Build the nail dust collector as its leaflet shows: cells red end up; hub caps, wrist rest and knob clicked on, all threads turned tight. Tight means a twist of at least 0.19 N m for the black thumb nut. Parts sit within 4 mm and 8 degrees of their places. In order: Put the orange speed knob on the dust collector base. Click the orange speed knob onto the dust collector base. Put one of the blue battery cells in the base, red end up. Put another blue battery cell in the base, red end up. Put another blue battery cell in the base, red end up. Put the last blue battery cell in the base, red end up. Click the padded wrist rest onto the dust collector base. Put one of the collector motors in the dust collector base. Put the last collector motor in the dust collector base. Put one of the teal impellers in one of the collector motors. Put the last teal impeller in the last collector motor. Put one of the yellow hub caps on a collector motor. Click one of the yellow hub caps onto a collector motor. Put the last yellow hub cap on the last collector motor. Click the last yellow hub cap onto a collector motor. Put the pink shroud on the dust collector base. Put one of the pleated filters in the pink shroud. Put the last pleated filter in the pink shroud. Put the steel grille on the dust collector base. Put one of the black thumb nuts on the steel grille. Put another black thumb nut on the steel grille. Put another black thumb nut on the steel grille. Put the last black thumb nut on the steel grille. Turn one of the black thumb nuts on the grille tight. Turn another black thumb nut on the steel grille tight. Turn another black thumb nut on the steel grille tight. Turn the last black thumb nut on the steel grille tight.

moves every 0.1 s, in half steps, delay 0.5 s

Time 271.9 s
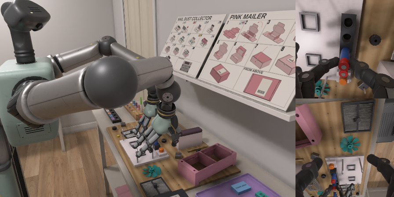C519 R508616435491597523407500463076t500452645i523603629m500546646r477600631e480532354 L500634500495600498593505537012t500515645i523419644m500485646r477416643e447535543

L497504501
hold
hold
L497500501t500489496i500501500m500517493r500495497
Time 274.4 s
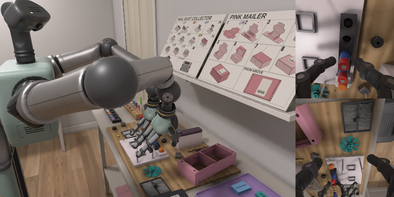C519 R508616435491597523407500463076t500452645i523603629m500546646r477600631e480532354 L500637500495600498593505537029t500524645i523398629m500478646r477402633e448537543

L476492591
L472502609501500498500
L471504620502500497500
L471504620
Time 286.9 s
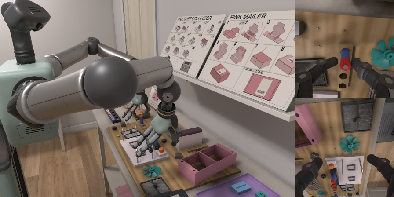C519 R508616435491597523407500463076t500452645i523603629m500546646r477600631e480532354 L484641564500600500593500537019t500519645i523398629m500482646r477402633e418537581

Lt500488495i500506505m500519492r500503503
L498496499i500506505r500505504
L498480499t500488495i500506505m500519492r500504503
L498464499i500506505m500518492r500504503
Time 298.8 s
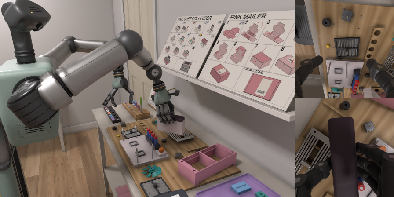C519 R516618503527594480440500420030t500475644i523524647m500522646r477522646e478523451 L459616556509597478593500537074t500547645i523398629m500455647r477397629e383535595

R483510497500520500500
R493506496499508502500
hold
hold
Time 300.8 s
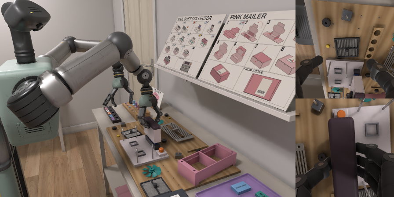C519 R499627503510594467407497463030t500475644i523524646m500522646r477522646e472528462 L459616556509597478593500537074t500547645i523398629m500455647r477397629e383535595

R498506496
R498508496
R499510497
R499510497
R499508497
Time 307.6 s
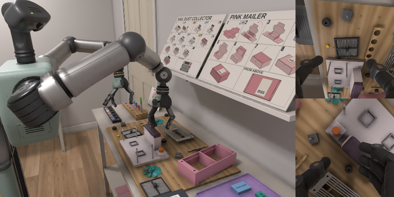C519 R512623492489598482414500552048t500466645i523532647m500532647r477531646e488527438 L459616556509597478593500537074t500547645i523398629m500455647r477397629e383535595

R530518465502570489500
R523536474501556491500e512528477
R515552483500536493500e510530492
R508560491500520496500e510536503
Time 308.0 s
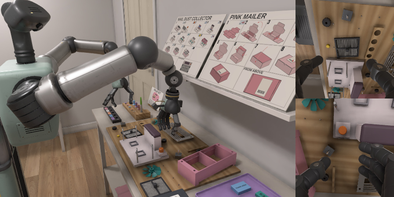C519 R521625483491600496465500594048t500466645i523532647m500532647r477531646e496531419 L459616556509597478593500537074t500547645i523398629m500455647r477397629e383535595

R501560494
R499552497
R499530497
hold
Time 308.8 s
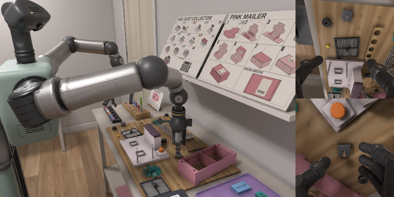C519 R528643476500600500519500598048t500466645i523532647m500532647r477531646e500543413 L459616556509597478593500537074t500547645i523398629m500455647r477397629e383535595

R498514496500502500500t500503500i500497500m500497500r500498500
R498530496500504500500i500498500m500498500r500499500
R498534496500504500500t500516497i500492499m500492499r500492499
R499528497t500502500i500498500m500498500r500498500
R499516497t500508498i500495499m500495499r500496499
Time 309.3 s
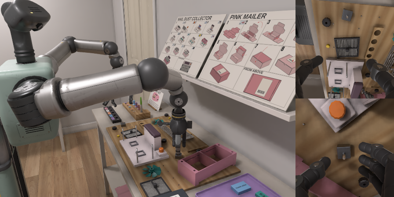C519 R528643476500600500518500598048t500466645i523532647m500532647r477531646e500543413 L459616556509597478593500537074t500547645i523398629m500455647r477397629e383535595

Rt500496501i500501500m500501500r500501500
Rr500501501
hold
Rt500501501i500499501m500499501r500500501
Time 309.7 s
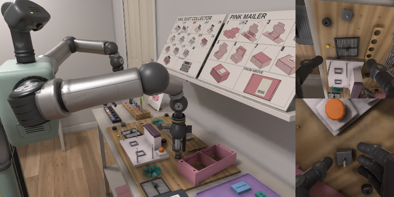C519 R528650476500600500520500598034t500475644i523527646m500527646r477527646e501548414 L459616556509597478593500537074t500547645i523398629m500455647r477397629e383535595

Rt500504500i500495500m500495500r500495500
Ri500491500m500492500
Rt500505500i500495500m500495500r500495500
Rt500505500i500495500m500496500r500495500
Rt500505500i500496500m500496500r500495500
Rt500502500i500499500m500499500r500499500
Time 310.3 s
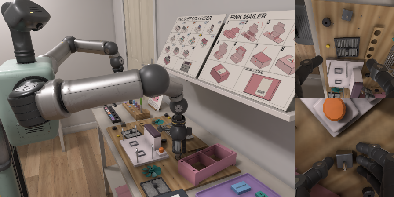C519 R528651476500600500520500598037t500472645i523527647m500527646r477527647e501548414 L459616556509597478593500537074t500547645i523398629m500455647r477397629e383535595

Rt500509497i500496499m500495499r500496499
Rt500515493i500493497m500491497r500494497
Rt500518493i500492497m500490497r500492497
R498496499t500517494i500492498m500486496r500492498
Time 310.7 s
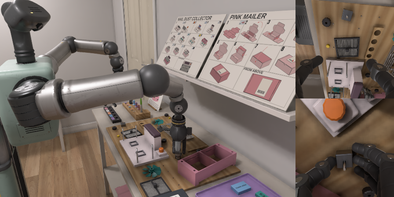C519 R528651476500600500520500598026t500477645i523520647m500521647r477521647e501548414 L459616556509597478593500537074t500547645i523398629m500455647r477397629e383535595

R498480499t500513495m500484495
R498462499t500511496m500480494
R498450496t500509497m500483495
R498448496t500506499i500501501m500485496r500501501e495470501
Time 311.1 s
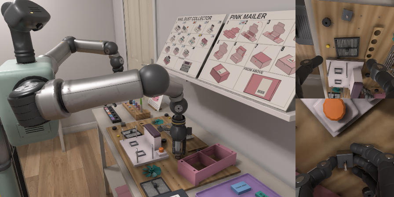C519 R528651476500600500520500598023t500481643i523515645m500522647r477516645e501548414 L459616556509597478593500537074t500547645i523398629m500455647r477397629e383535595

R497448498t500503499i500503501m500487496r500503501e492466505
R497446498t500502500i500504502m500488497r500504502
R492446498500498500500t500501500i500504501m500489497r500504501
R486450501500494500500t500501500i500504501m500490498r500504501
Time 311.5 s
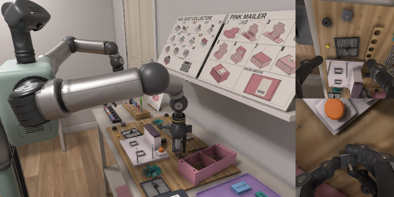C519 R528646476500600500520500598022t500485643i523509644m500525648r477510644e500544413 L459616556509597478593500537074t500547645i523398629m500455647r477397629e383535595

R474454501500490500500t500501500m500492498
R459462503500484500500t500501500i500502501r500503501e489464498
R430474505500474500500e487458499
R403486507500464500500e488468500
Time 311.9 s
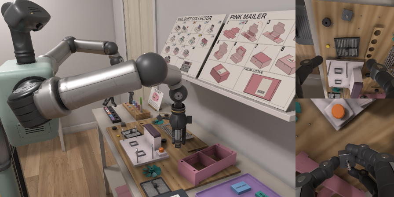C519 R528634476500600500520500598024t500482644i523511645m500523648r477513645e499537411 L459616556509597478593500537074t500547645i523398629m500455647r477397629e383535595

R385494509499456502500
R383500509499454502500t500502499i500501500m500494499
R394506509499460502500m500495499
R414514507500468500500
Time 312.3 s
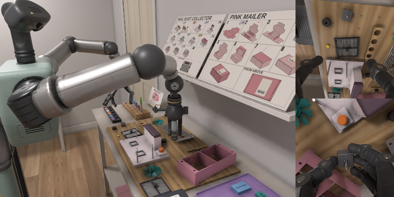C519 R521626477500600500511500599025t500480645i523515646m500522647r477516646e496529410 L459616556509597478593500537074t500547645i523398629m500455647r477397629e383535595

R441524505502478501500
R464532502501486503500t500504499i500499500m500494498e504514516
R481536500499492502500t500505499m500493498r500499500e504514516
R489538498500496500500t500506498
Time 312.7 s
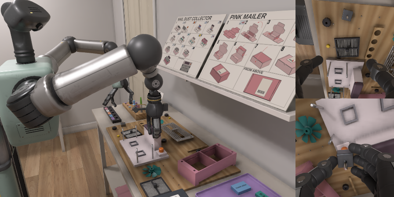C519 R497625479500600500479500598025t500479646i523515646m500521647r477517646e495526411 L459616556509597478593500537074t500547645i523398629m500455647r477397629e383535595

R492540498m500493498
R497540498t500505498m500494498e512538507
R499540497t500504499
R499534497t500503499
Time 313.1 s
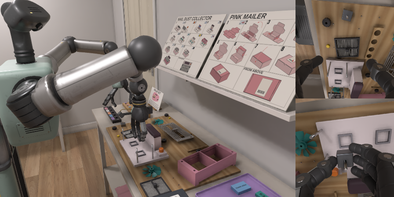C519 R486631480500600499464500593025t500479645i523516646m500521647r477517646e496529414 L459616556509597478593500537074t500547645i523398629m500455647r477397629e383535595

R499518497
Rr500501500
hold
Rm500493498
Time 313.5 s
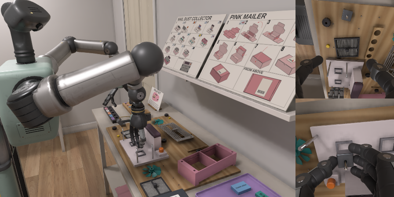C519 R485640480500600499463500593024t500480645i523515646m500521647r477516646e498536416 L459616556509597478593500537074t500547645i523398629m500455647r477397629e383535595

R501500498t500505499r500499500
R502504497502500501500m500492498
R502506497502498504500i500499500
R502506497m500493498
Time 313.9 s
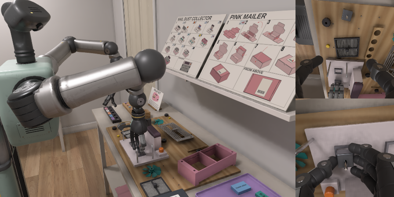C519 R485643480500600500463500593024t500479645i523515646m500521647r477517646e498537416 L459616556509597478593500537074t500547645i523398629m500455647r477397629e383535595

R501506498t500504499i500500499m500494498
R499504497t500503499i500501500r500501500
R499504497t500502499m500495499
R499506497
R499508497t500503499
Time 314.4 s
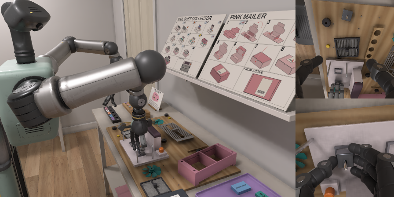C519 R486645480498600500463499593024t500479645i523515646m500521647r477516646e499539415 L459616556509597478593500537074t500547645i523398629m500455647r477397629e383535595

R498506496t500504499m500493498
Rt500505499i500499500r500499500
R499498497
hold
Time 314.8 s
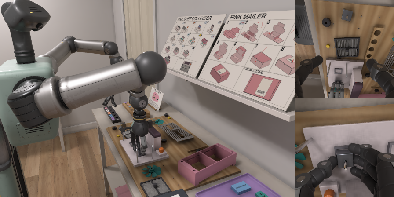C519 R486646480498600500463499593025t500479645i523515646m500521647r477516646e499540416 L459616556509597478593500537074t500547645i523398629m500455647r477397629e383535595

hold
Rt500505498
hold
hold
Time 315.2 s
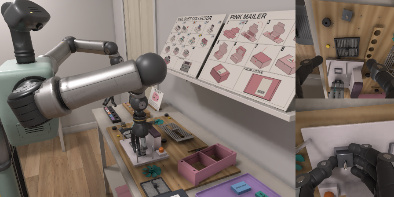C519 R486647480498600501463499593024t500479645i523515646m500521647r477516646e499540416 L459616556509597478593500537074t500547645i523398629m500455647r477397629e383535595

Rt500504499 Lt500501500m500499500r500501500
Lt500507502i500506505m500493501r500506505
Lt500517503i500516512m500483502r500516512
Lt500525501i500524515m500477501r500523515
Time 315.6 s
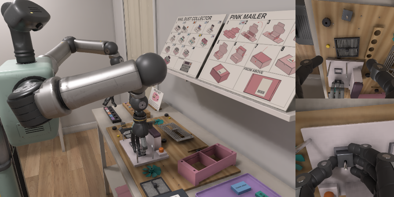C519 R486647480498600500463499593024t500480645i523514646m500521647r477516646e499540416 L459616556509597478593500537074t500547645i523398629m500455647r477397629e383535595

Lt500523498i500523513m500478499r500523513
Li500516508m500486498r500516508
hold
hold
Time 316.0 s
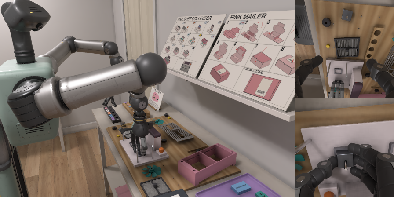C519 R486647480498600500463499593024t500479645i523514646m500521647r477516646e499540416 L459616556509597478593500537080t500550646i523400631m500452647r477400631e383535595

hold
Rt500503499m500496499 L496514502504504500500t500498500i500503500m500502500r500504500
Rt500501500m500499500 L494536510510508503500t500494500i500507500m500506500r500507500
Rt500499500i500501500m500501500r500501500 L490560520518514506500t500490500i500509500m500509500r500509500
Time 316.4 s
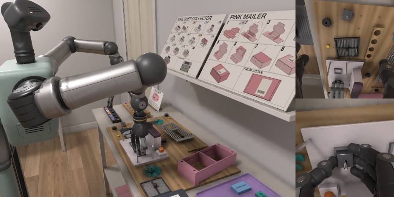C519 R486647480498600500463499593024t500479645i523514646m500521647r477516646e499540416 L459616556509597478593500537126t500573646i523424646m500428647r477424646e383535595

L488576528522518506500t500489500i500510500m500511500r500510500
Rt500498500i500502500m500501500r500502500 L487584530524520507500t500490500i500511500m500511500r500511500
Ri500502500m500501500r500502500 L486582527523520504500t500492500i500511500m500511500r500511500e542516492
R497496498t500496500i500505500m500504500r500505500 L490562517517514503500t500494500i500511500m500510500r500511500e532510493
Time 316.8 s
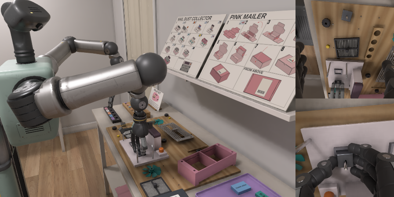C519 R486647480498600500463499593025t500479645i523514646m500521647r477516646e499540416 L459618557508598479594500535126t500574645i523427647m500428647r477428647e385536595

R497488498t500493499i500510500m500506499r500509500 L493542508509506501500t500495500i500511500m500511500r500511500
R499472497t500490499i500513500m500509499r500512500 L497520501t500494500i500511500m500511500r500512500
R499458497t500489499i500514500m500510499r500513500 Lt500493500i500511500m500511500r500512500
R500448493500496500500t500488500i500514500m500511500r500513500 Lt500492500i500511500m500511500r500512500
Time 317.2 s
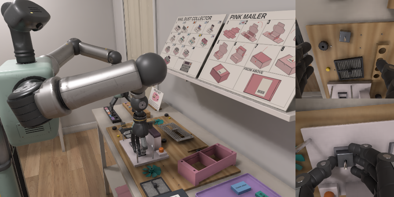C519 R486647480498600500463499593028t500478646i523515646m500523648r477517646e499540416 L456635563501600494598501522103t500562645i523440647m500441647r477440647e392539594

R503444488501490498500t500488500i500513500m500512500r500513500 Lt500491500i500511500m500511500r500512500
R511450474502478497500t500487500i500513500m500512500r500512500 L499498497502500501500t500490499i500512500m500512500r500512500
R518456457503462495500t500490500i500510500m500509500r500510500 Lt500490499i500512500m500512500r500511500
R528462437505442491500i500507500m500505500e488466426 Lt500490500i500505500m500505500r500505500
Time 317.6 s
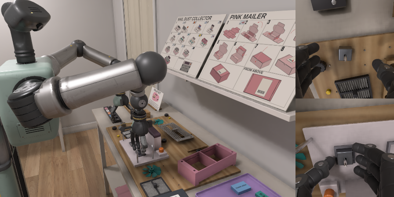C519 R486643480498600501463499593041t500471645i523525646m500529647r477526646e498537414 L455643565500600500598500517085t500556646i523453647m500453647r477453647e394541594

R535466421507426488500e483470399 Lt500490500i500505500m500505500r500504500
R540468412512418488500e477484379 Lt500489500
R541470411512416491500 Lt500489500
R543468412511416493500 Lt500497499i500503499m500503499r500503499
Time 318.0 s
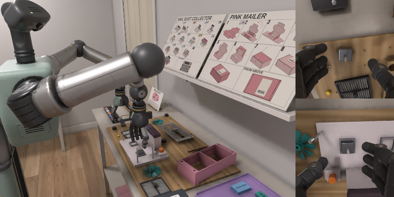C519 R488632477500600502451499587067t500458645i523540646m500543647r477541647e497530406 L455644565500600500598500517063t500547645i523466647m500466647r477467647e395541594

R543468412511414493500 Lt500499500i500501500m500500499r500501500
R542470413512416495500 Lt500498500
R538472420512424500500e459516424 Lt500496500i500501500m500501500r500501500
R530476438509438501500e471506455 Lt500491498i500504499m500504499r500503499
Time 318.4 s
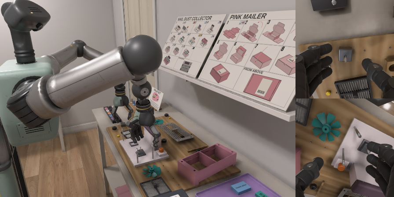C519 R496625460504599510413499549074t500454645i523545646m500545647r477545647e492526381 L455643565500600500598500517046t500536645i523472647m500472647r477472647e395541594

R519484460505458499500e486502480 Lt500498500i500499500m500500501r500499500
R510492480503478499500 Lt500499500i500499500m500499500r500499500
hold
L497498501
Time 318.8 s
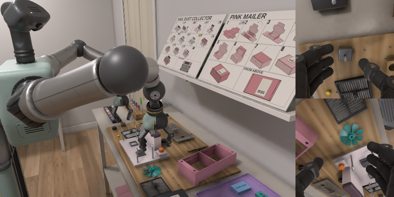C519 R505618442497598520401500489074t500454645i523545646m500545647r477545646e482531357 L456643565500600500598500517042t500532645i523473647m500473646r477473647e395541594

R498498499498500499500
hold
L498502499
L498514499500496500500
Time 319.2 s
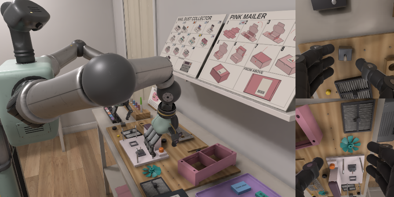C519 R509616434491597523407500463074t500454645i523545646m500545647r477545646e480531353 L456643565500600500598500517037t500528645i523473647m500474647r477473646e395541594

L498528496500494500500
L497532498
R497498501 L498528499498498499500
L498516499
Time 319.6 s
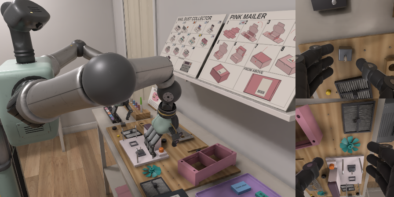C519 R509616434491597523407500463074t500454645i523545646m500545647r477545646e480531354 L455643565500600500598500517038t500529645i523473647m500473646r477473646e395541594

hold
hold
Lt500499500i500502500m500501500r500501500
Lt500495500i500505500m500505500r500505500
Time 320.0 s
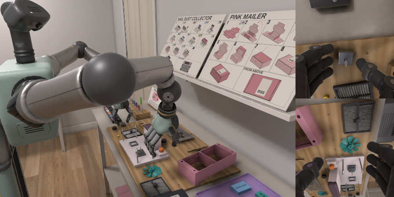C519 R509616434491597523407500463074t500454645i523545646m500545647r477545646e480531354 L455649565499600500598501520038t500529645i523473647m500473646r477473646e397544594

Lm500508500r500508500
Li500505500m500504500r500504500
Lt500496500i500505500m500504500r500504500
Lt500496500i500505500m500504500r500504500
Lt500496500
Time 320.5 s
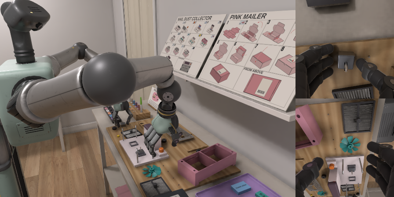C519 R509616434491597523407500463074t500454645i523545646m500545647r477545646e480531354 L455651565500600500598500521038t500529645i523474647m500473646r477473646e397545594

Li500501500m500501500r500501500
Lt500491497i500503499m500504499r500503499
Lt500484493i500507497m500508497r500506497
L497496501t500483493i500508497m500510496r500507497
